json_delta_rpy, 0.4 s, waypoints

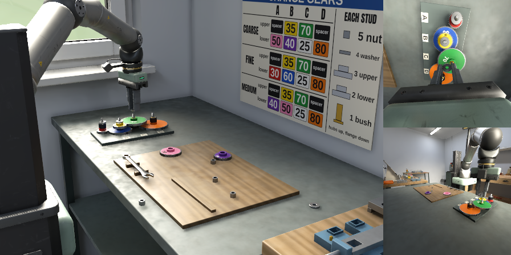R 515 -477 90, -1 0 -100, 98 18 -1, 22. Base. Camera -875 55 506, 84 -45 -32, -48 -88 -1

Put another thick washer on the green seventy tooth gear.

{"arm": {"position": {"x": 13.7, "y": -1.8, "z": -3.9}, "rotation": {"roll": -0.2, "pitch": -0.3, "yaw": 0.0}, "grip": 0.00}}
